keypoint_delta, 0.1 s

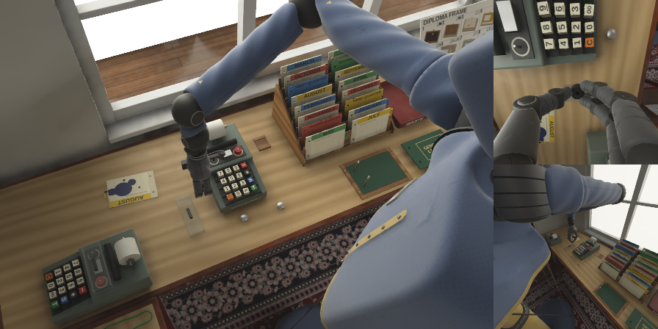R -111 1214 702, 0 100 0, 29 0 -96, 12, tips 0 -18 176, 15 17 178, -15 17 178. Base. Camera 1357, 3 84 54, 100 -3 0

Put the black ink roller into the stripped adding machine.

R517493563510500490495500512t500506498i500496498m500496498 B500500500
